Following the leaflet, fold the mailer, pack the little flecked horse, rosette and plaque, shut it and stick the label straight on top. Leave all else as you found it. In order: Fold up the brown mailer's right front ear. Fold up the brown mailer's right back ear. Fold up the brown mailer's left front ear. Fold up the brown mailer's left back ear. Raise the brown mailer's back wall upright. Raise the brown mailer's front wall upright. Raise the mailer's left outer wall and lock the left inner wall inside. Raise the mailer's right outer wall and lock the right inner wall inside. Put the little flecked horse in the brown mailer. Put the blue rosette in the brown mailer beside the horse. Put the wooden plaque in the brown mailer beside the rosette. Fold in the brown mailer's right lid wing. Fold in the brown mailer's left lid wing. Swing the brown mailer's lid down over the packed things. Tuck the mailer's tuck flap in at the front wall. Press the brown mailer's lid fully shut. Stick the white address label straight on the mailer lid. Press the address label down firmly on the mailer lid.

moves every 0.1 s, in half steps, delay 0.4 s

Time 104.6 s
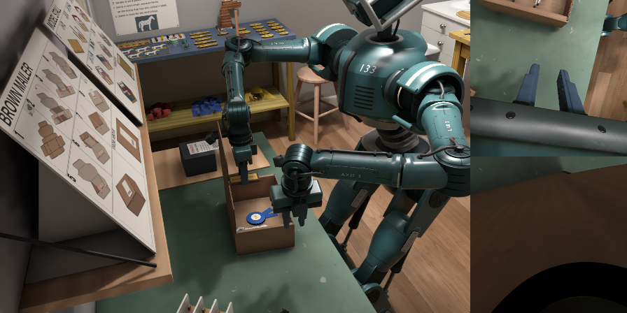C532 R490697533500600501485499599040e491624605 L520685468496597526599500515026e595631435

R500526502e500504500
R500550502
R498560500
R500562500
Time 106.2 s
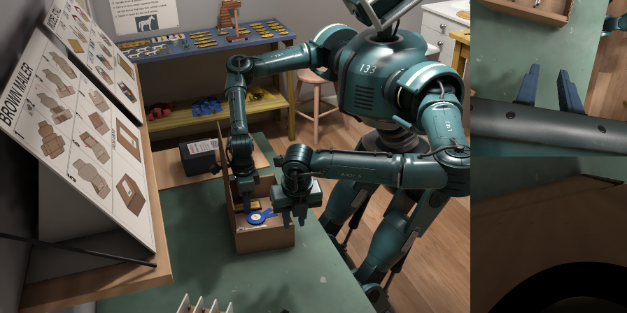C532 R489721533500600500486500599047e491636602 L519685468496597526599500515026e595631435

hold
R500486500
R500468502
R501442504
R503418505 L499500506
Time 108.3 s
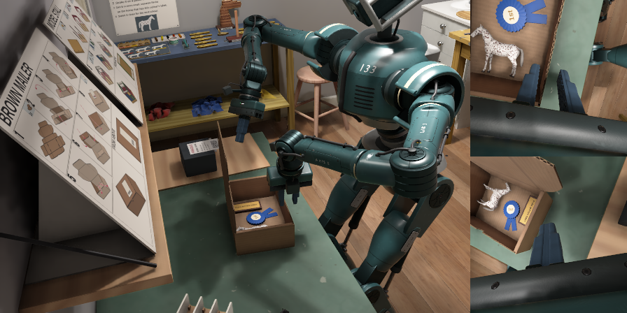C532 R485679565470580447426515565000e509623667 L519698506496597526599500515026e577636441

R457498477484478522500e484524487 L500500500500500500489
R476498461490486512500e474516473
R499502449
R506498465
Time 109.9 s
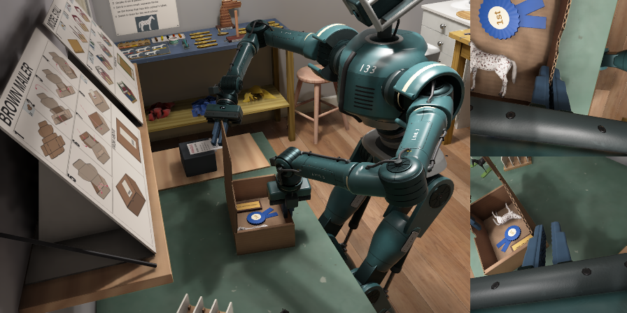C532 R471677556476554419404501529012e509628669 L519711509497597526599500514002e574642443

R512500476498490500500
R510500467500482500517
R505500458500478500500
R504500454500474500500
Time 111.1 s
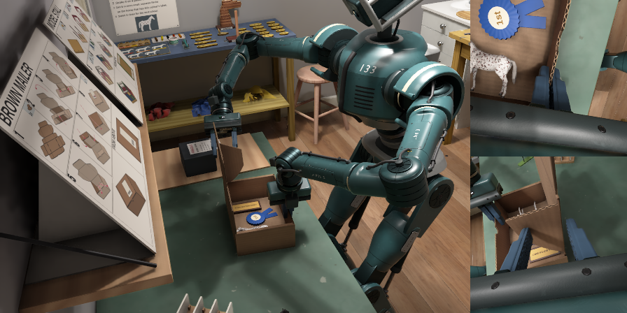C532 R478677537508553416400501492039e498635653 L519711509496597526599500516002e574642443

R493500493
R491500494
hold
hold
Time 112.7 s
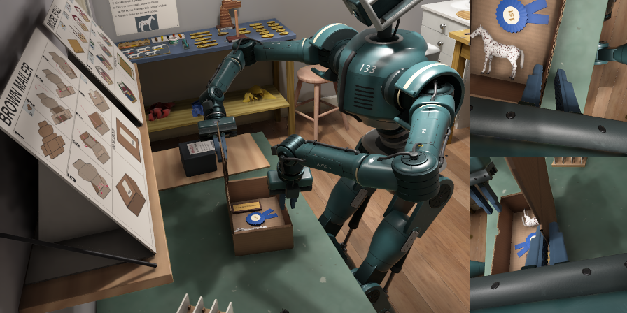C532 R476677533514553416401502485005e496637648 L518698503493596526599504512018e578637440

L466486448499518530500e540502489
L466486448499518530500
L466486448499518528500
L468486450499518528500
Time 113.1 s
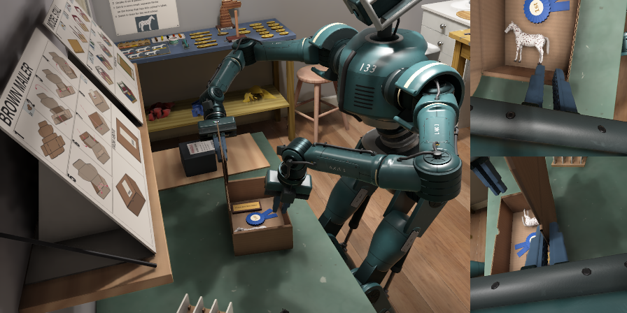C532 R476677533513553416401501485005e496637648 L510692490474592528596528496004e589635436

L466484448499518530500
L468486448499518530500
R500500500 L468484448499518528500
L466484448499518528500
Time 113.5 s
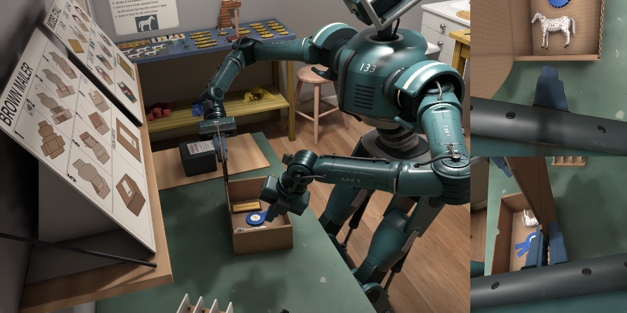C532 R476677533513553416401501485005e496637648 L504690480460586532587546485000e595636435

L464486451497518530500
L460488459497520530500
L452488472499518528500
L448490495499512520500
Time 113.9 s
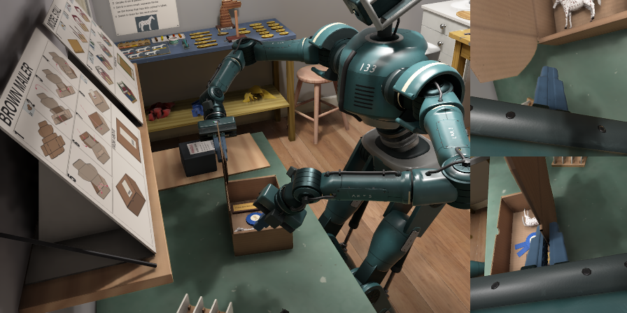C532 R476677533514552416401501485005e496637648 L495686467445574539570566473000e600639434

L448494522498506510500e452506510
L449498536e449500512
L455500539e455500513
L483500538e483498505
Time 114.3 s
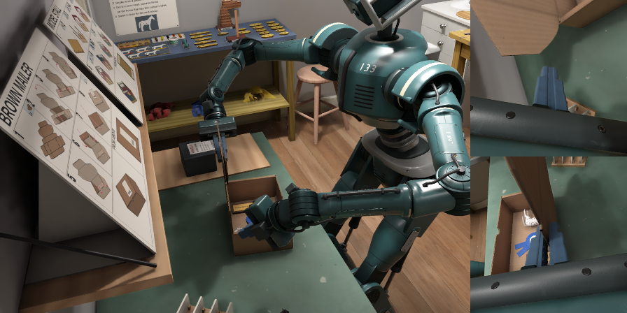C532 R476677533514552416401501485005e496637648 L485683461437562546551578465000e595644436

L515496531e515492494
L538492527
R500500498502502500500 L548490526
R498500498 L549488533
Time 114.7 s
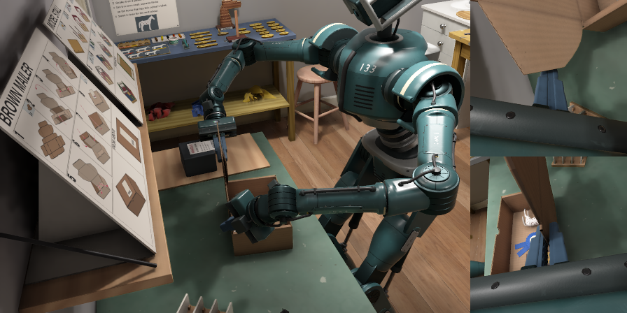C532 R476677533513552416401502485005e496637648 L477683468436562546550579464000e587644438

L549486537500502500500
L543484534498504498500
L537486533497506495500
L526492541497510495500
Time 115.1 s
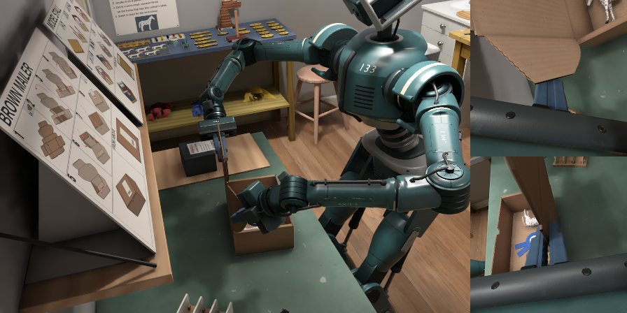C532 R476677533514552416401501484005e496637648 L486681475436562546550579464000e595641435

R496502501502506502500 L517498545498516498500e492494501
R508502501499506516500 L518506538500516498500
R520502503495506528500 L524512524502512500500
R528504505494504534500 L528518513502506500500
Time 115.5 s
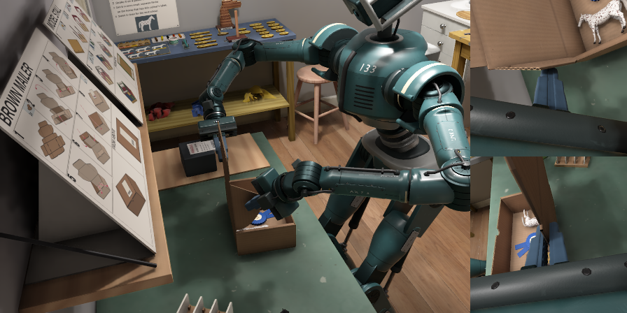C532 R476677533516552416402502483005e496637648 L493678481439564546551577461000e599640435

R528506503496502534500 L525520506
R524506502495500528500 L520518503
R522508504496498524500 L516516503
R522508502496498524500 L516516503
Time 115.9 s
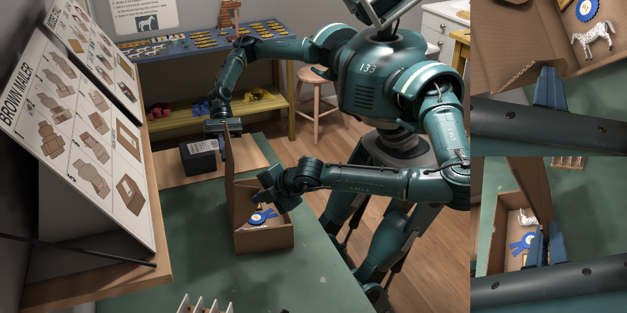C532 R479677533506552415402488485005e497636650 L498680488443564552547577456000e599639435

R524510502496498524500 L514516502
R526510500494496521500 L512516502
R526514500494496523500 L514518502
R526516500493498529500 L514524502
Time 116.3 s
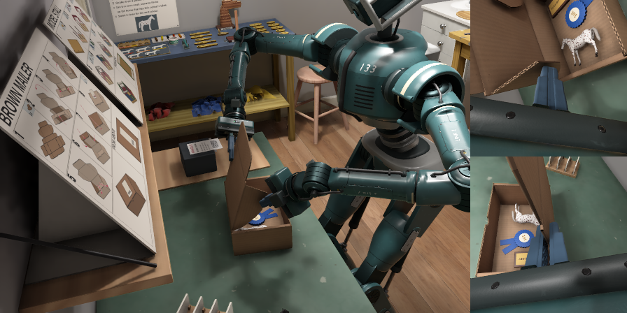C532 R484679534494550414407467487005e498629653 L502684489444564552547577456000e603640434

R526520502493498531500 L514526502
R524522502495498532500 L514528502
R522524502495498532500 L512522492
R520524501495498530500 L511498461498498498500
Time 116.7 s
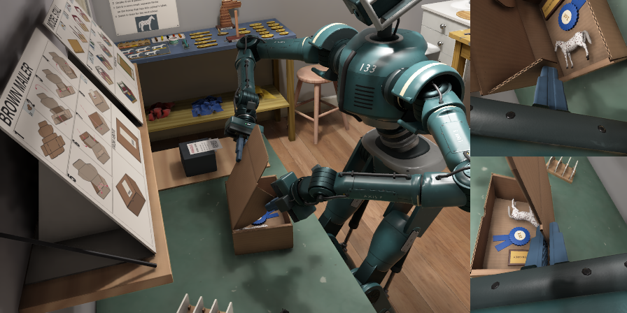C532 R490681535484544412416446488005e502642657 L506689489444564552547577456000e607641434

R518522501496498526500 L512468441495496495500
R514520500496498522500 L521438461495496493500
R508516501497500516500e514526502 L530422489497496493500
L534416506497496495500
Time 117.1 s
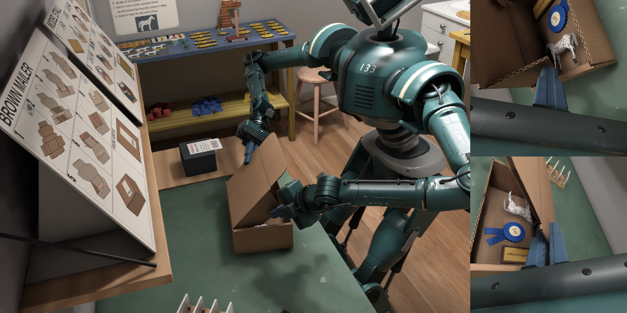C532 R494685536475536410430429491005e506653659 L509693488444565552547576456000e608642434

L532418514495498495500
R498504502500500500500 L528424525495498493500e508474499
L519438542497496493500e492478497
L501466565497496495500e462488498
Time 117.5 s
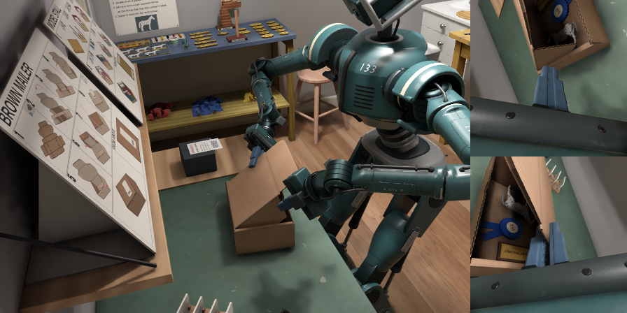C532 R496688536471530409442419492005e510662660 L514679481445569548552573455000e616637434

R498504500 L486494583495498495500e432496496
L479506588497498495500e417496500
L479510590497496493500e410492505
L481510588497496493500e402494514
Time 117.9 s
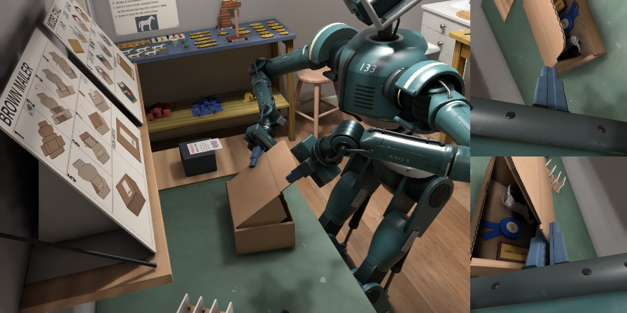C532 R497688536471530409442419492005e510662660 L520664488447573544556569454000e618632434

L481510588495496495500e397494523
L481510588495496495500e395492531
L485510591497496495500e398488539
L491510590497496495500e400492550
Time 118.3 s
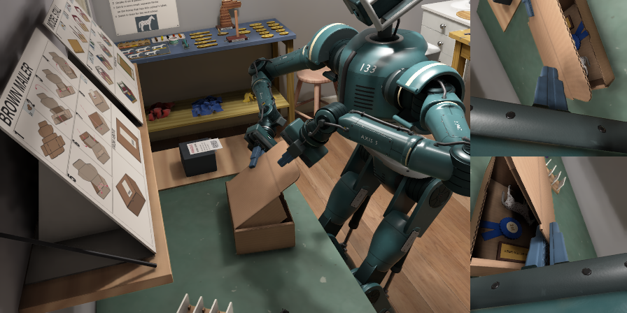C532 R497688536471530409442419491005e510662660 L516665508449576540560565453000e600631434

L495510578497498495500e417494547
L497504542
L500502510
hold
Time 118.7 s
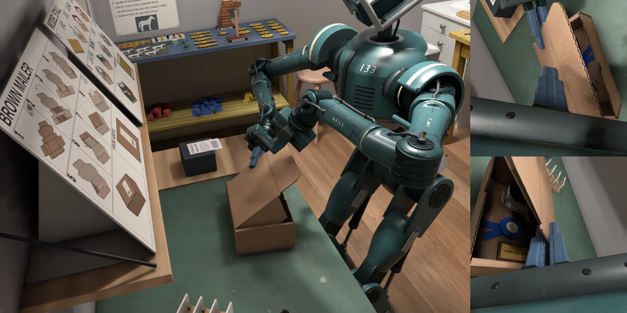C532 R497688536471530409442419492005e510662660 L512667530452580535564560452000e572629444

L500500500
L504502501
L514510502
L524518504
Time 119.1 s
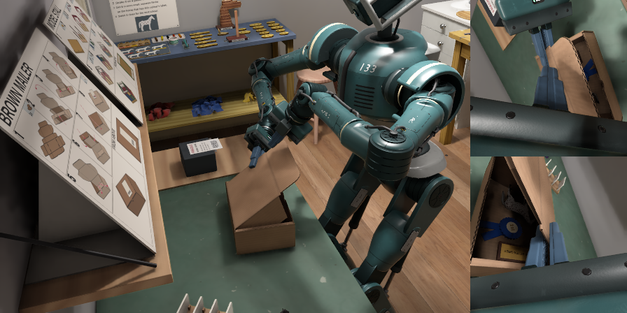C532 R497688536471530409442419491005e510662660 L512668536452581535565559452000e566628447

L524522504
L520524503
L516528503502500502500
L514536502505500505500
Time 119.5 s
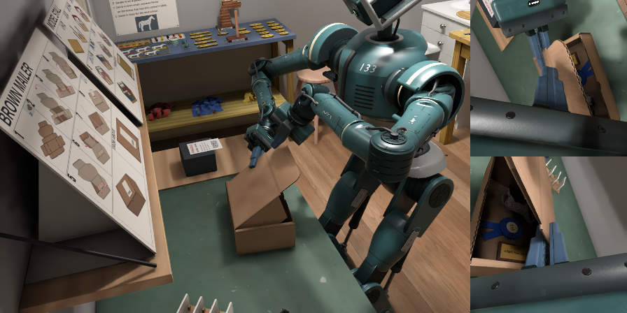C532 R497688536471530409442419491005e510662660 L514670536452581535565559452000e567629447

L510542502507500507500
L504544501507500509500
R498498500 L496544499507502509500
L490544498507502507500
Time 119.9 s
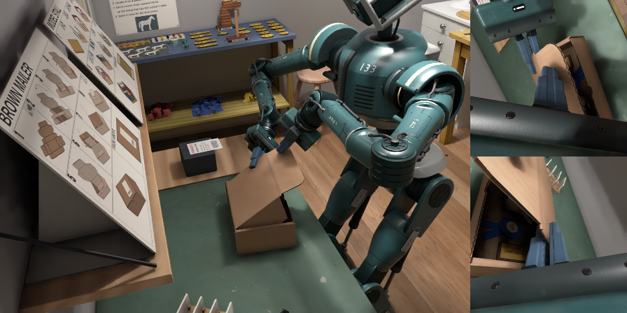C532 R497688536471530409443418491005e510662660 L518675537450579535564561453000e568632446

L482542497507500507500
L478538496505500505500
L480530497
L480526497
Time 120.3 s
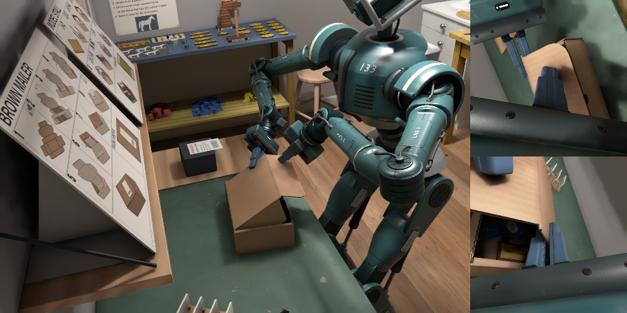C532 R496689536470531410444418490005e510662660 L517683537444573540558569457000e572640444

L478522496
R504500499496500497500 L480522497
R510506500495498507500 L490528496
R514512500493498515500 L498532498
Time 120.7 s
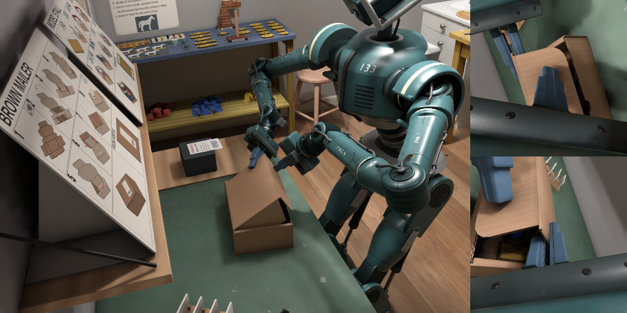C532 R496689536470531410443418491005e510662660 L513688536441569542556572459000e575646443

R516516501493498517500 L502532498
R516516501493496519500 L502532498
R514516500493496517500 L502528498
R512514500496496513500 L502520498
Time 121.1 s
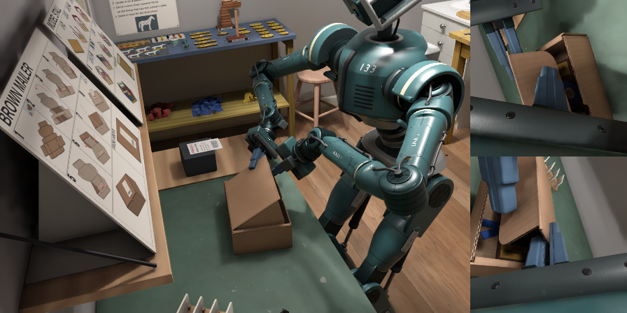C532 R496690536467529410448415492005e511664660 L511693536442569543556572459000e575648444

R512514500496498513500 L508504499
R510514500496498511500 L512482500498500498500
L504448499493500493500
L491432492488498486500
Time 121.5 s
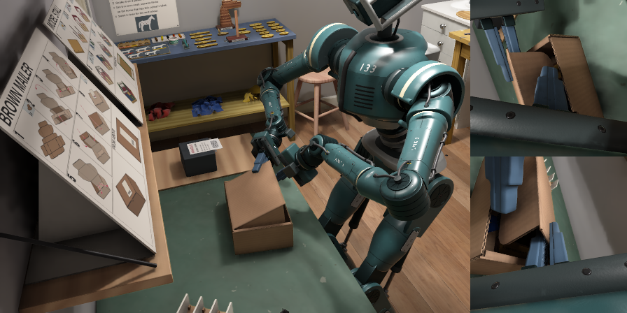C532 R498693536464520409462408495005e518672661 L513698536442569543556572459000e576652445

L471440489485500483500
L458464485485500483500
L458504487485498481500
L467528490489500484500
